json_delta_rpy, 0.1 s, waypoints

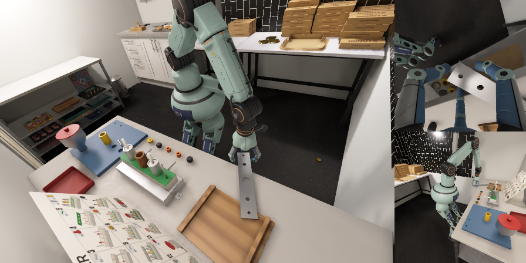R 173 435 804, -6 -6 -100, 87 49 -9, 56, tips 0 -30 146, 34 20 148, -34 20 148. Base. Camera 633 653 1397, -54 -53 -65, -58 79 -17

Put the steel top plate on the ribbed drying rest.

{"arm": {"position": {"x": -0.2, "y": -0.4, "z": 0.3}, "rotation": {"roll": 0.0, "pitch": 0.0, "yaw": -0.1}, "thumb": {"thumb_x": 0.0, "thumb_y": -1.4, "thumb_z": 0.8}, "index": {"index_x": -0.7, "index_y": -0.8, "index_z": -0.1}, "middle": {"middle_x": 1.1, "middle_y": -0.7, "middle_z": -0.2}}, "base": {"forward": -0.1, "left": -0.4, "turn_left": 0.0}}
